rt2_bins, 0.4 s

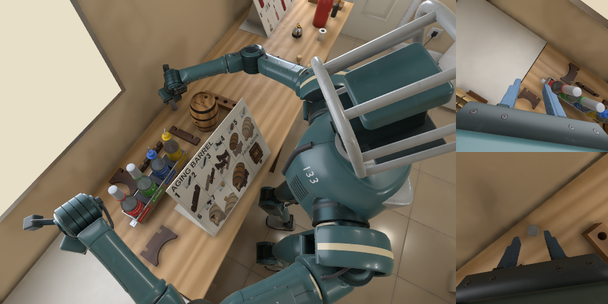R 623 -407 892, 29 -31 -91, -74 -68 0, 48. L 646 223 1127, 42 1 -91, -2 -100 -2, 45. Base. Camera 265 305 1766, 8 -47 -88, -99 -12 -3

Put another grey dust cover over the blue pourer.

0 133 121 107 129 130 128 143 128 128 128 128 128 128 151 128 128 128
